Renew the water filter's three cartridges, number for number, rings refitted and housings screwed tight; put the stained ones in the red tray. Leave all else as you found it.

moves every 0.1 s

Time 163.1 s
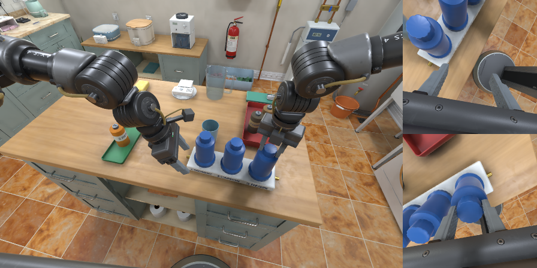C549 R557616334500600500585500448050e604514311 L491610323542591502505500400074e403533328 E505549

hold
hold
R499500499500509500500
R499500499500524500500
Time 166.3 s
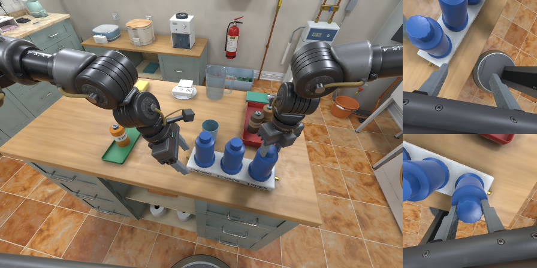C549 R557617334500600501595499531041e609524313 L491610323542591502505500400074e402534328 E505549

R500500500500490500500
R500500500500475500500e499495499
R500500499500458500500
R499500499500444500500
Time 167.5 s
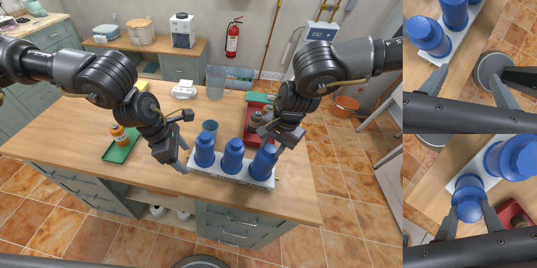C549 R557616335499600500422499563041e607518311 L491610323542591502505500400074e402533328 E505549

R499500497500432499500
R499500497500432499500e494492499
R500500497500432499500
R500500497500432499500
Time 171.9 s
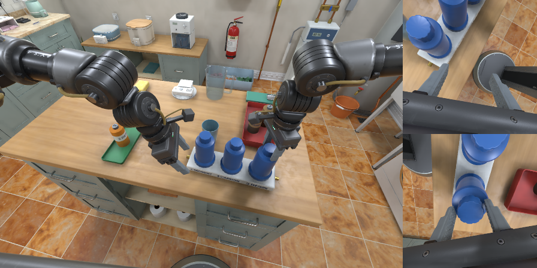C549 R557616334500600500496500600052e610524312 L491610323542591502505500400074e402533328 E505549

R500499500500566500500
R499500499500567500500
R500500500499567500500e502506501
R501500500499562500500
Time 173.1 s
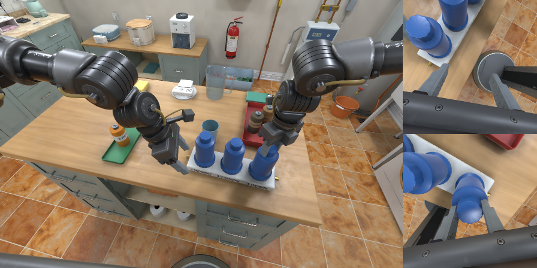C549 R557616334500600500587500549040e609522312 L491610323542591502505500400074e402534328 E505549

R500499500500443500500e497491498
R500498500500436500500
R500498500500434500500
R500498500500433500500
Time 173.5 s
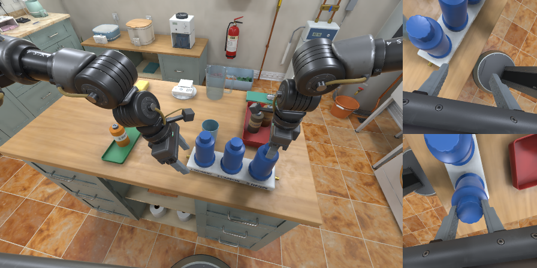C549 R557615334500600500522500597040e608519312 L491610323542591502505500400074e402533328 E505549

R500498499500432500500e497491498
R500497499500432500500
R500497499500433500500
R500497499500433500500e497490498
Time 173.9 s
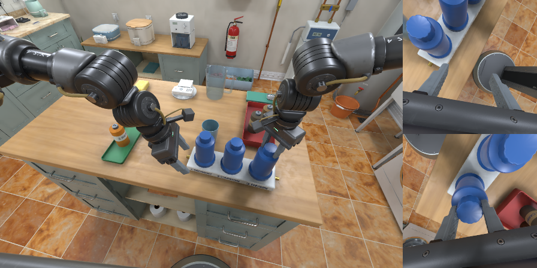C549 R557615334500600500438500579040e606517311 L491610323542591502505500400074e402533328 E505549

R500497499500433500500
R500497499500432500500
R500496498500433500500e497490497
R500496498500432500500e496488496
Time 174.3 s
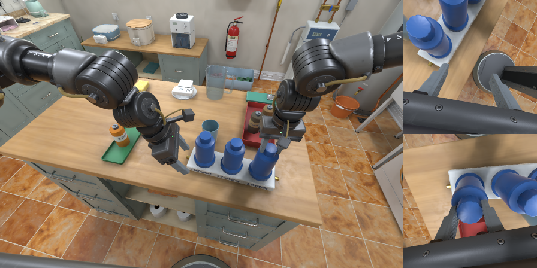C549 R557615334500600500400500501040e605514310 L491610323542591502505500400074e402534328 E505549

R501496498500432500500e496489496
R501496498500432500500e501497498
R501496498500432500500e504501499
R501495498500434500500e502499499
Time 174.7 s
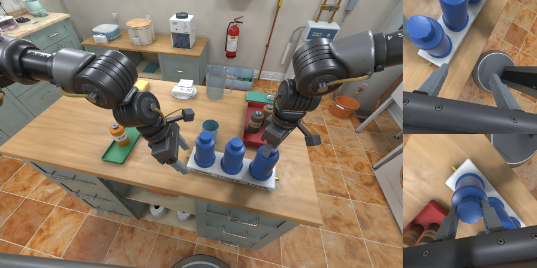C549 R557615334500600500436500423040e604513310 L491610323542591502505500400074e402533328 E505549

R501495499500433500500e499493497
R501495499500433500500e499494497
R501495499500433500500e503499498
R502495499500432500500e503498498
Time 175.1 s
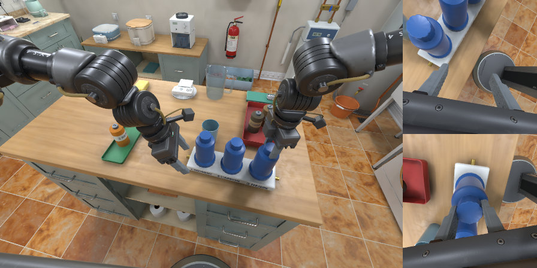C549 R557615334500600500520500402040e604512310 L491610323542591502505500400074e402533328 E505549

R502494499500433500500
R502494499500439500500
R502494499500448500500
R501498499500464500500
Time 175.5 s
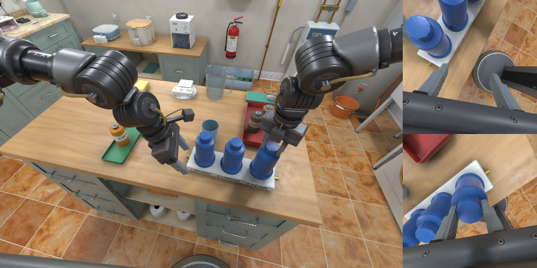C548 R557613334500600500582500443040e604510310 L491610323542591502505500400074e402533329 E505549

R499500500500482500500
R499500501
hold
hold
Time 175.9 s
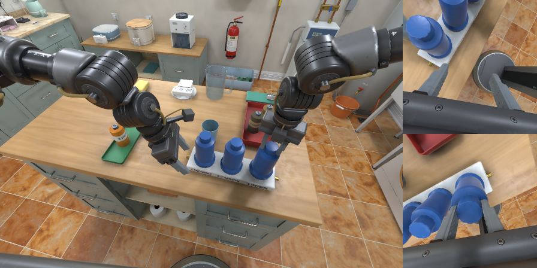C549 R557613334500600500587500451040e603510309 L491610323542591502505500400074e402533328 E505549

R500486499 L509493500500500500506
R500470499 L520487502
R500450500 L539486506
R502438500500502500500e500461473 L554491509
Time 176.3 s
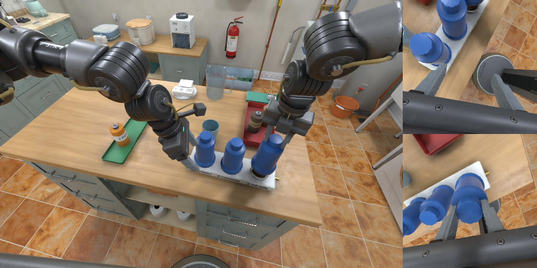C549 R557601334500600500587500451040e604504306 L501606324542591502505500400080e409531330 E505549

R508435502500509500500e502461470 L565496510
R516444504500519500500 L568499511
R527468508500535500500 L568500511501500499500e567499505
R537490512500548500500 L569502512
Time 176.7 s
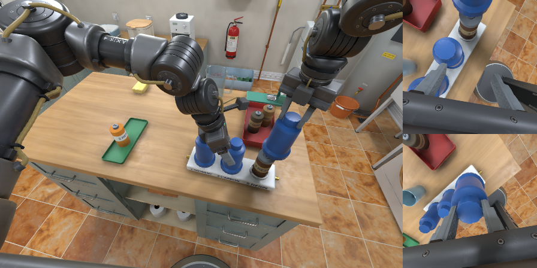C548 R564583337500600500567500426040e607493296 L526606329542591502504500400080e434530335 E505549

R544506514500556500500 L568503512
R546509515500558500500 L568505512
R545510515500557500500 L565511511
R544513514500557499500e520517498 L557518509e557513489
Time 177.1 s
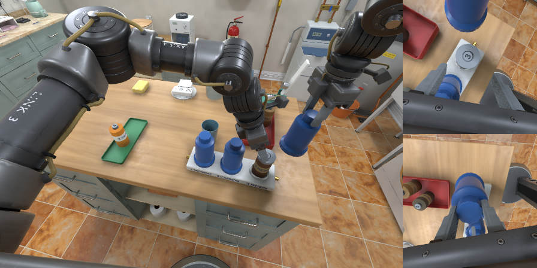C549 R581586342499600500498500400040e616499294 L551609333542591501504499400080e458533333 E505549

R541523512500554499500e519521501 L537524506
R537535511500550499500e519527504 L517525503
R528546509500537500500e517533508 L503518502
R517551507500524500500e513535511
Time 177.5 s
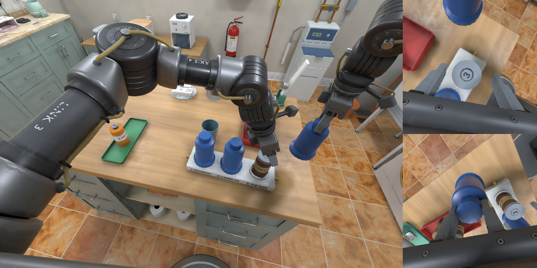C549 R594601346500600500442499418040e623509296 L558617334542591502504500400080e469538331 E505549

R507554504501512500500e512542513 L499501501
R503554500
R500547499501501500500
R500537499e503528508
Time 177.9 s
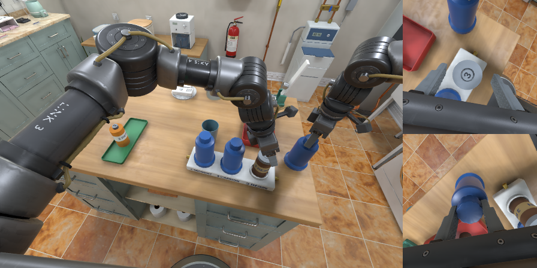C549 R596620347500600500436500423040e627524300 L558617334543590502505500400080e468538331 E505549

R499524500e503522505
R499514500e503517503
R499505500
hold
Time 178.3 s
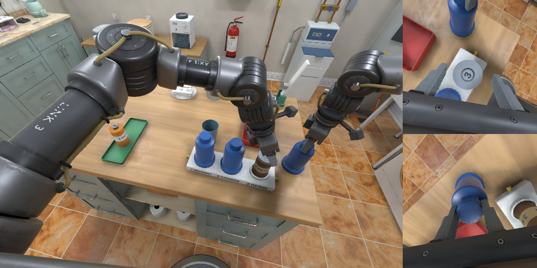C549 R596626347500600500436500423040e628530301 L558617334543590502505500400080e469539331 E505549

hold
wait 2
R499499500
R498499500
hold
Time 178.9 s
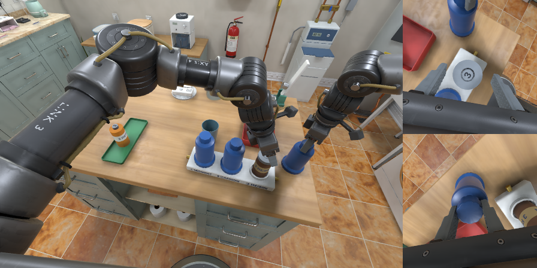C549 R596626347500600501436500423040e628530301 L558617334543590502505500400080e469539331 E505549

hold
hold
R500500499500500500522 L499506501500499501491
L498513501
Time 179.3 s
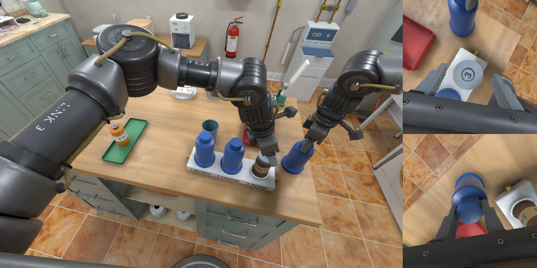C549 R596626347500600501436500423040e628531302 L558618335542591502505500400079e469539331 E505549

L498517501
L499516500
L499510500
L500504500501500500476
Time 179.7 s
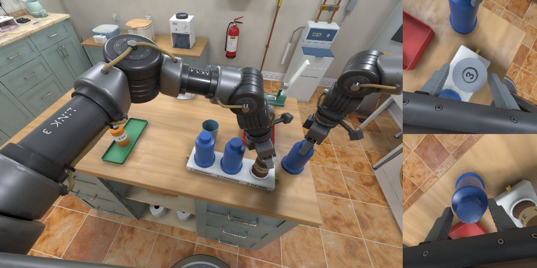C549 R596626347500600501436500423062e628531301 L558624335542591502505500400064e469543331 E505549

hold
hold
hold
R500498500500500500518 L500498500
R499488500 L499488500
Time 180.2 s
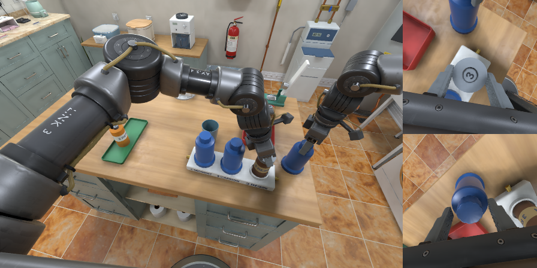C549 R596626347500600501436500423062e628530302 L558624335542591503505501400057e469543331 E505549

R499477500499502499500 L498474500
R494473498498513498500 L491456502
R488477494497526497500 L480448504
R482487491495539496500e484492510 L463454510e461467504
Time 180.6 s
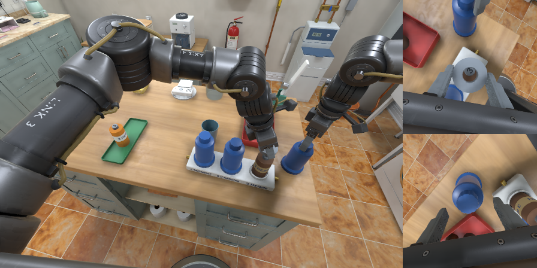C548 R594617346502600498425500434080e626526302 L554610336542591503506501400057e465534332 E505549

R478495490493547496500e480492513 L448469515e448476507
R475501490492551497500e480497514 L437487519e438489508
R474502490492552498500e484497511 L433499520e435499507
R474502490492552500500e491503507 L433508519e436505504
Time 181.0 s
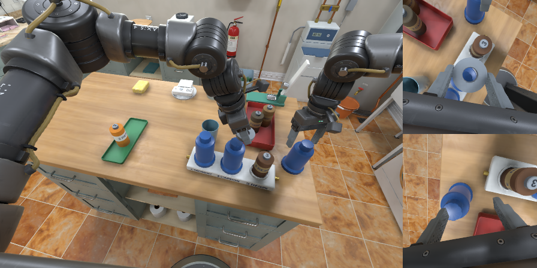C549 R585616342501599488400500492080e620524306 L533602342542591503506501400057e444528334 E505549

R475501489492552501500e499508504 L434508518e436506500
R474501490492552503500e507515500 L435508517e438506496
R474501490493552504500e514518496 L434508518e439506492
R473501491493553505500e520520491 L433508519e441506489
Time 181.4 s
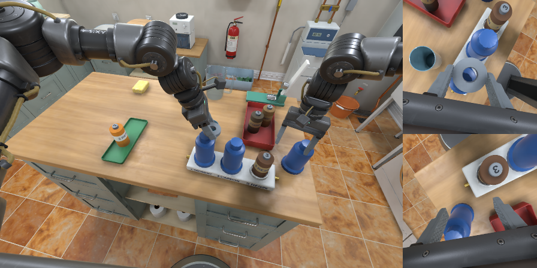C549 R575617338487597481418500557080e621528307 L507605349542591503505501400057e419530333 E505549

R473501493494552506500e524522487 L433508519e444506486
R473501494496552507500e527524484 L434508519e448506483
R474501494497551508500e528527481 L435508519e451506481
R475500495499551509500 L435508519e455506480
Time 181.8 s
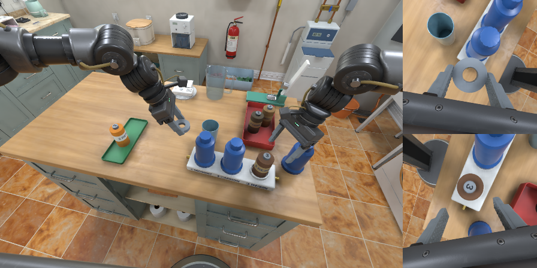C549 R565617336469595491473500596080e631537301 L482608356542591503505501400057e399533326 E505549

R476500496500550509500 L434508518e459505479
R480500497500541507500 L434508518e463505479
R485501498500530505500 L433508519e467504479
R492500499500517503500 L433508520e472504481
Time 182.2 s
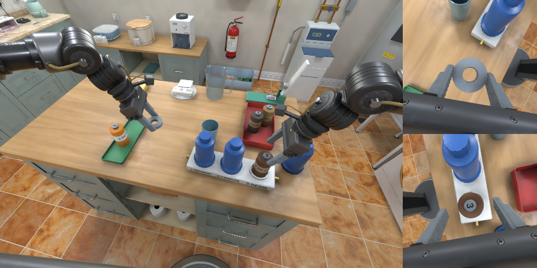C548 R557617335461591511528500596080e636543297 L457611363542591503505501400057e384535319 E505549

L433509520e477503483
L434509519e482503486
L436509518e488503490
L439510517e491504493
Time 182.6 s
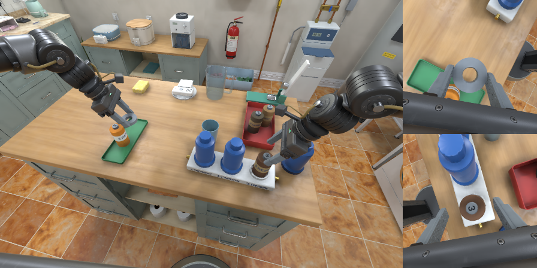C549 R556617335460591514534501594080e637544296 L431615370542591503505501400057e376536313 E505549

L445512516e497504498
L458516512
L475517507
L490513503
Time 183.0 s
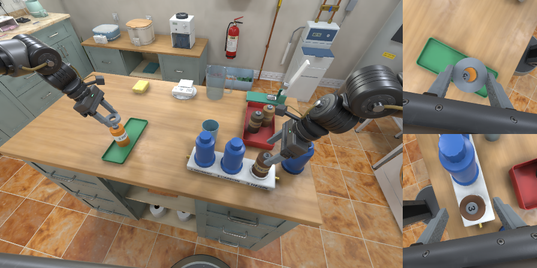C549 R556617335460591514534501594080e637544296 L415620375542591503505501400057e375538312 E505549

L497505501
L500500500500500500500
hold
hold
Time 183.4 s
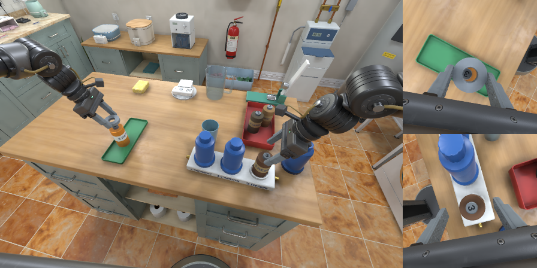C548 R556617335460591514533501594080e637544296 L413622375542591503505501400057e375539313 E505549

hold
hold
L501500500
R501501500
L501500500
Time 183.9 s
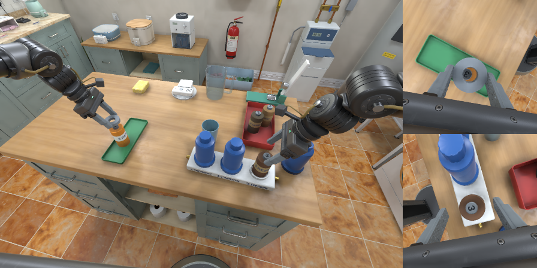C549 R556618335460591513533501594080e637544296 L414622375542591503505501400057e375539313 E505549

hold
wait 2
L500501500
L500503501
L499505501
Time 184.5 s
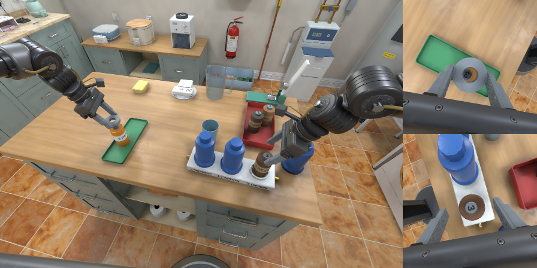C549 R556618335460591514533501594080e637544296 L414622375542591503505501400057e375540313 E505549

L499506501
L498506501
L498506501
L499506501
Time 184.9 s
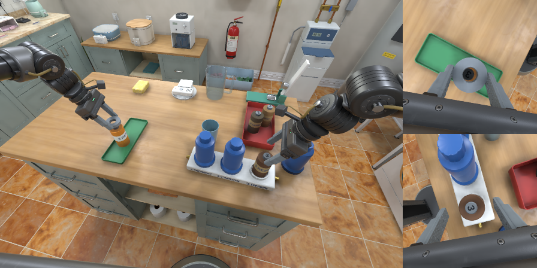C549 R556618335460591513533501594080e637544296 L413625376542591503505501400057e376541313 E505549

L500506500
L500506500
L500507500
L500507500
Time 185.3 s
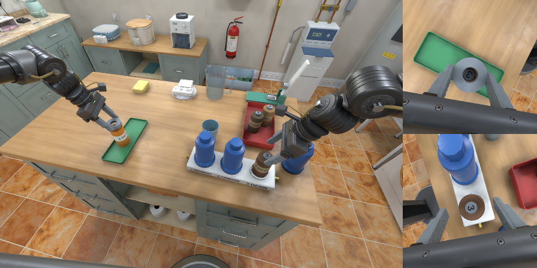C549 R556618335460591514533501594080e637544296 L413627376542591503505500400057e376542314 E505549

L500506500
L499505501
L500506500
L500507500
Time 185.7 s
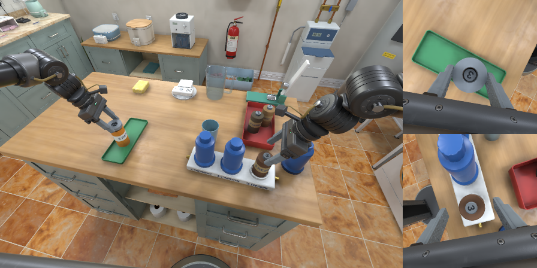C549 R556618335460591514533501594080e637544296 L413629376542591503505501400057e377544314 E505549

L500507500
L500505500
hold
hold
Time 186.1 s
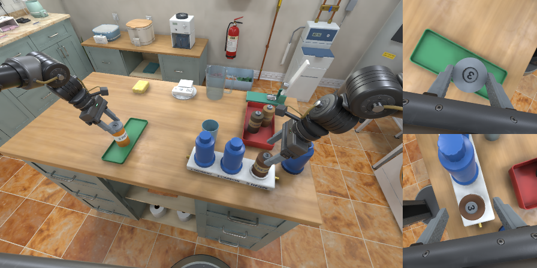C548 R556618335460591514533501594080e637544296 L413631376542591503505501400057e377545315 E505549

L500502500
hold
L500500500
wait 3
L500500500500500500511
hold
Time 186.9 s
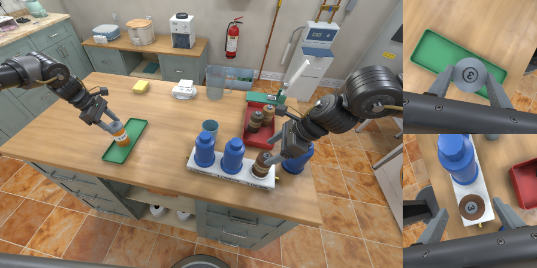C549 R556618335460591514533501594080e637544296 L413631376542591503505500400057e377545314 E505549

hold
hold
R500500500500500500492 L500501500
R500509500501500500500 L500507500
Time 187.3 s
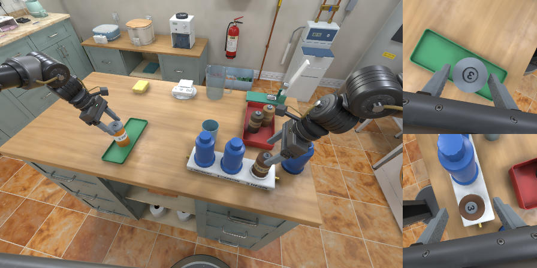C549 R556618335460591514533501594080e637544296 L413631376542591503505500400068e377545315 E505549

R499522501 L500515500
R500533501 L501523500499501499500
R500537501 L501527500
R500536501 L500526500
